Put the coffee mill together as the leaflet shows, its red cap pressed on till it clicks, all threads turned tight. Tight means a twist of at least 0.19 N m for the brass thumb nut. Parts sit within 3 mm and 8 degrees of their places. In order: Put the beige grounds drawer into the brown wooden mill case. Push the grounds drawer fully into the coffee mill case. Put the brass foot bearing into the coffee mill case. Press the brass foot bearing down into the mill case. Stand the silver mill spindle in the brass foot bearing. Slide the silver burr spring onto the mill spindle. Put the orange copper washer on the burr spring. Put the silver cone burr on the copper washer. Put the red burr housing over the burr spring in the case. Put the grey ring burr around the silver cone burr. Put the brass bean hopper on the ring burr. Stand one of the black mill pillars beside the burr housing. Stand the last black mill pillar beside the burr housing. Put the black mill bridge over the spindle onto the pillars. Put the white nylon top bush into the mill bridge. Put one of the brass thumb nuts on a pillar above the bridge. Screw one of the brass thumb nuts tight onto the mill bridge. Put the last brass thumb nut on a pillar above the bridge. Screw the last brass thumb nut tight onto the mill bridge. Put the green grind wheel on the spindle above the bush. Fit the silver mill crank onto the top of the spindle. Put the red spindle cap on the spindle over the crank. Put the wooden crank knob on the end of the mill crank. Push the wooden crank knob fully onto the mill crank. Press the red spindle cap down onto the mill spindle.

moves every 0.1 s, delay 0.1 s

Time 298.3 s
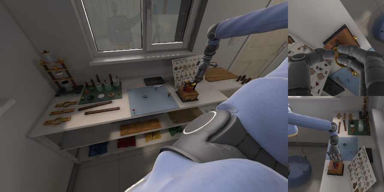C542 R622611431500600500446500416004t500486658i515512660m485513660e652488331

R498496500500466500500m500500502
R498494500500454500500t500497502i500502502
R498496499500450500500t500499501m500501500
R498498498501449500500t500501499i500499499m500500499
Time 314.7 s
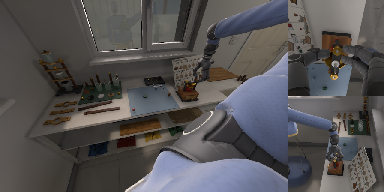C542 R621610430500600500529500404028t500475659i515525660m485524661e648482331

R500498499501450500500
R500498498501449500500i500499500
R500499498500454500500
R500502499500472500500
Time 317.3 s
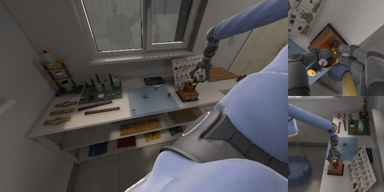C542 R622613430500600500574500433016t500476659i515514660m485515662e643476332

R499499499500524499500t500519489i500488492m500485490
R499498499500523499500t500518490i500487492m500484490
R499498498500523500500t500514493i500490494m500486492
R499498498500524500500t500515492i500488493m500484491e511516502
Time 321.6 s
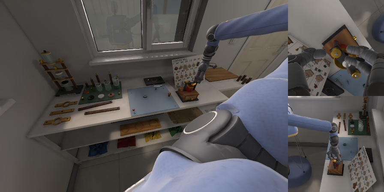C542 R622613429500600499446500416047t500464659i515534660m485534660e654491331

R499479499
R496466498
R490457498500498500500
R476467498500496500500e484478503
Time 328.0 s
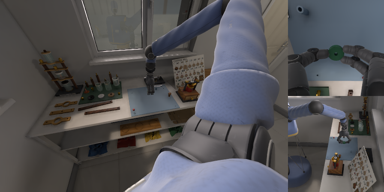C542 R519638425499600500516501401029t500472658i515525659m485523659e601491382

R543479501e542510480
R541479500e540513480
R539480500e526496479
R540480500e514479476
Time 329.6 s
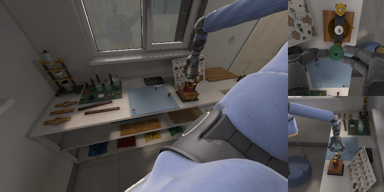C542 R601601427499600499516499401029t500472658i515525659m485523659e641473331

R520504500
R508510499
R502506499
hold
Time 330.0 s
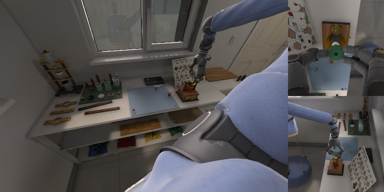C542 R609603427499600499516499401029t500472658i515525659m485523659e642473330

hold
hold
hold
R499499499
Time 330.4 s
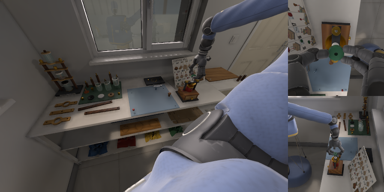C542 R609602427500600499516499401029t500472658i515525659m485523659e642473330

hold
hold
hold
R500498499
R500500500
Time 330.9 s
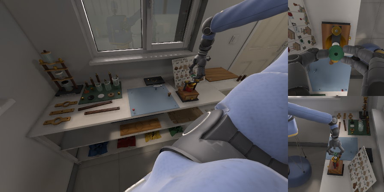C542 R609603427500600499516499401029t500472658i515525659m485523659e642473330

R500501500499500501500
R500502499
R500503498500500500500
R500503498
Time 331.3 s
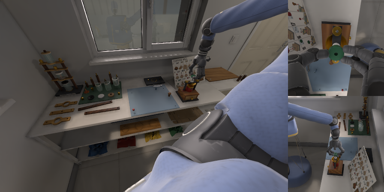C542 R609604428499600498516498401029t500472658i515525659m485523659e642474331

R500503499
R499503499
R499502499
hold
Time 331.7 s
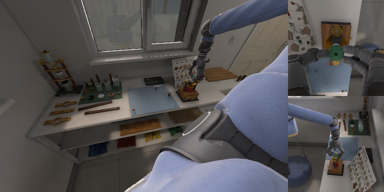C542 R609606428499600498516498401029t500472658i515525659m485523659e642475332

hold
R500498498
Rt500504500i500496499m500495498
hold
R500499499
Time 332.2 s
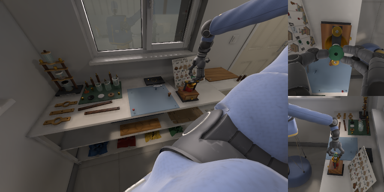C542 R609606428499600498516498401029t500472658i515525659m485523659e642475332

R500506498
R499514498
R499516498
R500511498
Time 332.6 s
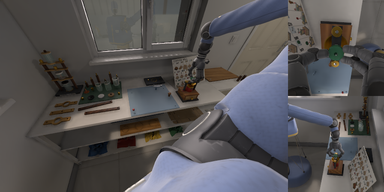C542 R609610428499600498516498401029t500472659i515525659m485522659e643478334

R500504498
hold
hold
hold
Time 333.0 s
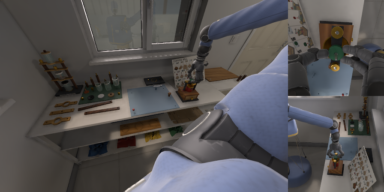C542 R609613427499600498516498401029t500472659i515525659m485522659e643479334

R500499499
Ri500497500m500497499
Rt500501500i500499500m500499500
Rt500499500i500501500m500501500
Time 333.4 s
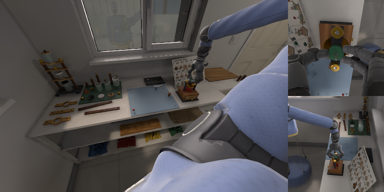C542 R609613427499600498516498401030t500472659i515525660m485523660e644479334

Rt500498500i500502500m500502500
Rt500496500i500503500m500503500
Rt500495500i500504500m500504500
Rt500495500i500506500m500509500
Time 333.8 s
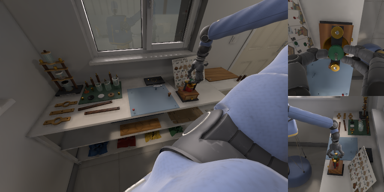C542 R609613427499600498516498401035t500469659i515527660m485525660e644479334

Ri500505500
hold
hold
R500497499i500501500
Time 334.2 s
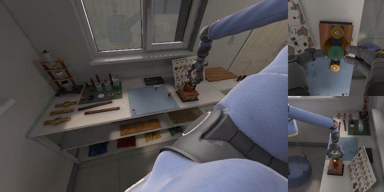C542 R609613427499600498516498401046t500464659i515533660m485533660e644479334

R500488499t500501500
R500476498
R499464499500503500500
R497457500500507500500
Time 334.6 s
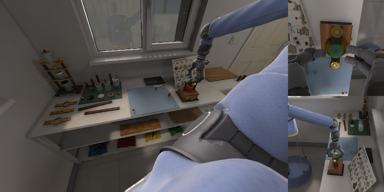C542 R609607427499600498515498401046t500465659i515533660m485534660e642475331

R493458503500512500500
R489465506500516500500
R484474510500518500500
R480480513500519500500
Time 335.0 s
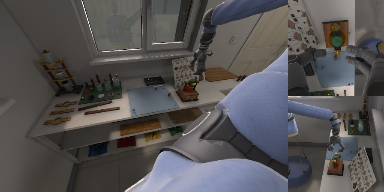C542 R605590430499600499496499400046t500465659i515533660m485534660e639470330

R478487514500518500500
R478491514500518500500
R478493514500519500500
R478494513500519500500
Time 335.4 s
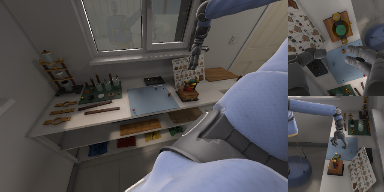C542 R596585436499600499468499405046t500465659i515533660m485534660e636472337

R479496513500518500500
R479496512500518500500
R480495512501518500500e489502517
R481495512501518500500e481492514
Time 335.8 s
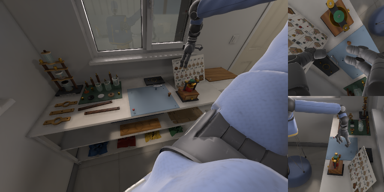C542 R587584443499600499443499418046t500465659i515533660m485534660e631474345

R481496511500518501500e481494514
R481496511500519501500
R482496512501519500500
R482496512501518500500
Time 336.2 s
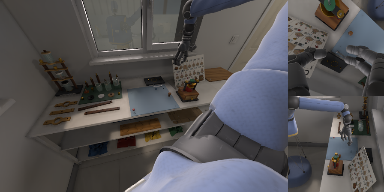C542 R579583449499600500422499437046t500465659i515533660m485534660e625472350

R481496511500518500500
R481495510500519500500
R481496511500519500500
R482498511501518500500e484501514
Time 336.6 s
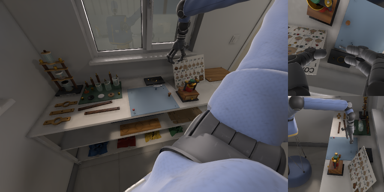C542 R571582454499600500408499461046t500465659i515533660m485534660e619474357

R482500511501518500500e479495512
R482500510500518500500e481498514
R483503510500518501500e487507517
R484506510501518501500
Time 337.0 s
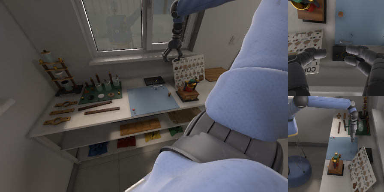C542 R563583459500600500401500487046t500465659i515533660m485534660e612473362

R485509510501519500500
R486511509500519500500
R487514507500519500500
R489516505500518500500
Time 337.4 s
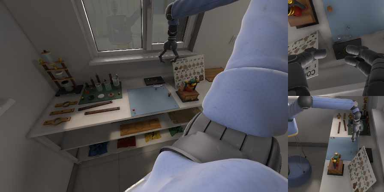C542 R557588464500600500401500516046t500465659i515533660m485534660e608477368

R492517504501518500500
R494518503501518500500
R495520501500519501500
R497520500500518501500
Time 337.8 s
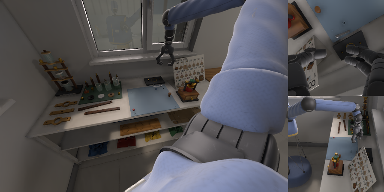C542 R553596467500600500409500542046t500465659i515533660m485534660e608484373

R498522499500518500500
R499522499501518500500
R499522498501519500500
R500522498500519500500
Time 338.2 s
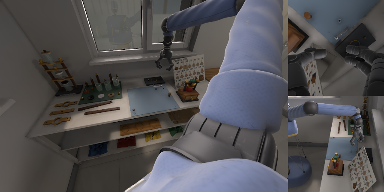C542 R553607467500600501425500566046t500465659i515533660m485534660e610492376

R500523498500518500500
R500524499500518500500
R501525498500518500500
R500525498501518500500
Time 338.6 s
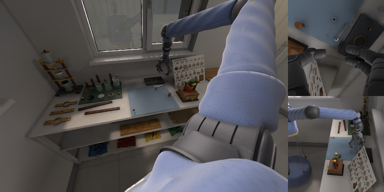C542 R553618467501600500446500584046t500465659i515533660m485534660e612499380

R500528498501518501500
R500528499500518501500
R500530498500518500500
R500531499500518500500
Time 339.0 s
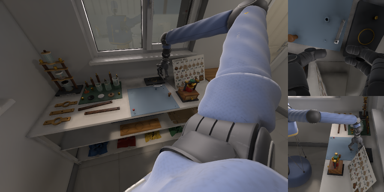C542 R552630467500600500471500596046t500465659i515533660m485534660e613507383

R500526498500514500500
R501519498501510500500e502520506
R500510498501506501500e504517504
Re501510503
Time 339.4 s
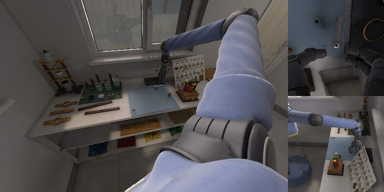C542 R553641467500600500490500599046t500465659i515533660m485534660e614514385

hold
hold
hold
hold
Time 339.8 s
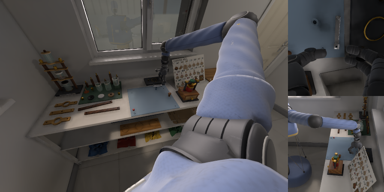C542 R552642467500600500491500600046t500465659i515533660m485534660e614514385

R500502499501500500500t500506500i500493500m500493500
R500506499502500500500t500510500i500488500m500488500
R499508498503499500500t500506500
R499509498503499500500t500503500i500495500m500495500
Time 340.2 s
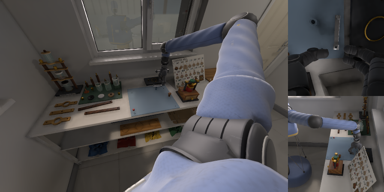C542 R552645467500600502490498600028t500473659i515524660m485524660e615516384

R499508498503500500500t500501500i500498500m500498500
R499508498503500500500t500502500m500499500
R499508498t500503499
R499507498502500501500t500501499i500498500m500498500
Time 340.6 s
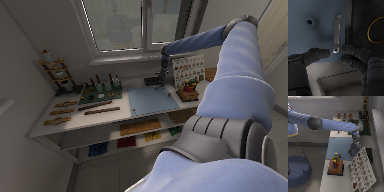C542 R552649467500600506490494599024t500475659i515522660m485522660e616518385

R500503498t500502500i500499500m500499500
Rt500501500i500499500m500499500
Ri500501500m500501500
hold
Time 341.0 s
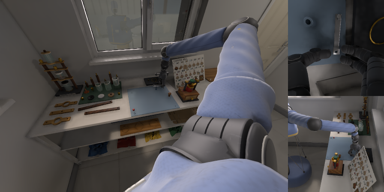C542 R552650467499600507490493599022t500477658i515521660m485521660e618519384

R500499499
R500500499
R500502498
R500503498
R500503499
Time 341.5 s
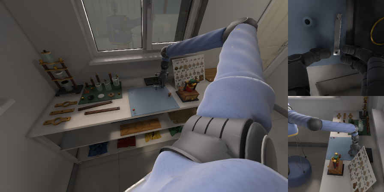C542 R552652467499600507490493599023t500477658i515522660m485522660e617520384

R500502499
R500501498
R500500498
hold
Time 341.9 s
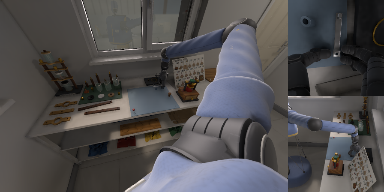C542 R552653467499600507490493599023t500477658i515522660m485522660e617520385

hold
Rt500504500i500496500m500496500
R500498499500500499500t500505500i500495500m500495500
Ri500495500m500495500
Rt500503500i500495500m500495500
Rt500498500i500495500m500498500
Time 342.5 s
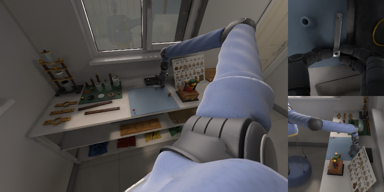C542 R552653467500600507490493599014t500481658i515517660m485517660e616520385

Rt500499500i500499500
Rt500501499i500500499m500499499
Rt500503499i500500499m500498499
Rm500499499
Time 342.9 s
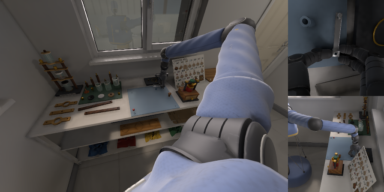C542 R552653467500600507490493599013t500481658i515516660m485516660e616520385

Rt500503499i500498499m500498499
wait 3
Rm500497499
hold
hold
R498498495t500503499
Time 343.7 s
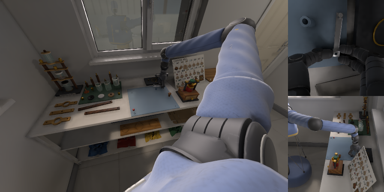C542 R552653467500600507490493599012t500481658i515516660m485516660e616520385

R497498492
R497498491
R497498491
R497498491
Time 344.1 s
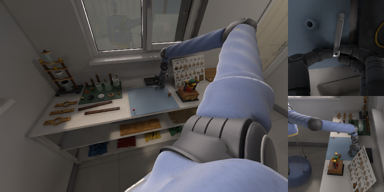C542 R551653464500600507490493599012t500482658i515516660m485516660e618520384

R497498492
R498498495
hold
Rm500497499
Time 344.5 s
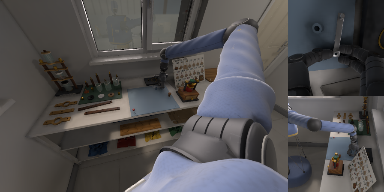C542 R550653462500600507490493599012t500482658i515516660m485516660e618520384

hold
Rt500502499
Rt500501500i500499500m500499500
Rt500499500i500501500m500501500
Rt500498500i500502500m500502500
Rt500496500i500504500m500504500
Rt500495500i500505500m500505500
Rt500497500m500505500
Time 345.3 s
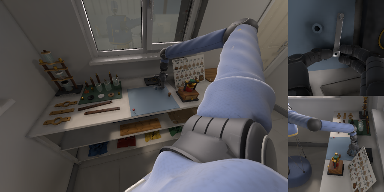C542 R550653462500600507490493599018t500478659i515519660m485519660e618520384

Ri500503500
hold
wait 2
R500498498
R500498498500501500500
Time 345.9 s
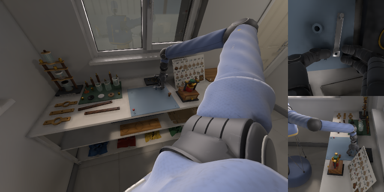C542 R550653462500600507490493599024t500476658i515522660m485523660e618520384

R501498498496504500500
R501498499493506500500
R500498500495504500500
hold
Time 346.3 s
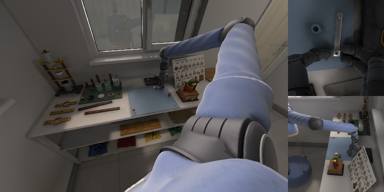C542 R550653462500600500496500600024t500476658i515522660m485523660e615519386

hold
hold
hold
hold
R499500498
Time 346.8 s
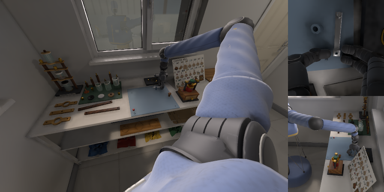C542 R550653462500600500496500600024t500476658i515522660m485523660e615519386

R500502498
hold
hold
Rt500505500i500496500m500496500
R501500498t500506500i500495500m500495500
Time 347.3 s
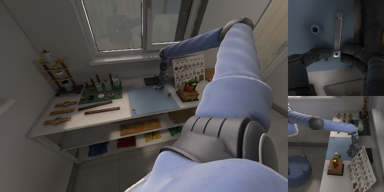C542 R550654462500600500496500600022t500477658i515522660m485522660e614519386

hold
Rt500503500i500495500m500495500
R501500499t500503500i500495500m500496500
Rt500498500i500501500m500495500
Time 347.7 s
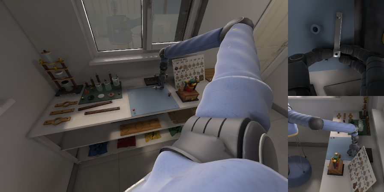C542 R550654462500600500496500600013t500481659i515517660m485517660e615519386

Rt500500499i500499500m500499500
Rt500503498i500497499m500498499
Rt500507497i500494498m500496498
Rt500508496i500494497
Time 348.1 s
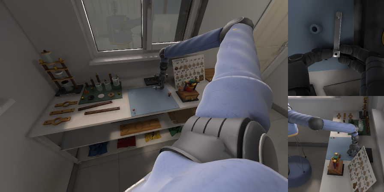C542 R550654462500600500496500600012t500482658i515517660m485516659e615519386

Ri500493497m500494498
hold
hold
R501494498t500506497
R501486498500498500500i500492497
